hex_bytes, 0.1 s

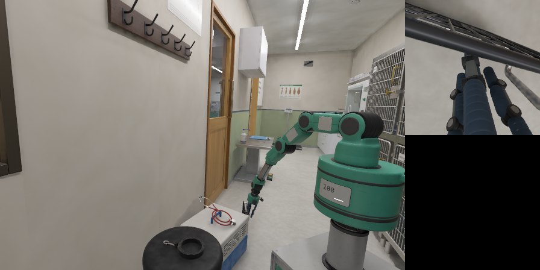R 452 973 1720, -16 99 7, -81 -17 55, 32. Camera 1148, 0 15 99, 100 -3 0

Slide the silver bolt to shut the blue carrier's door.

8027F9805800800800ED8
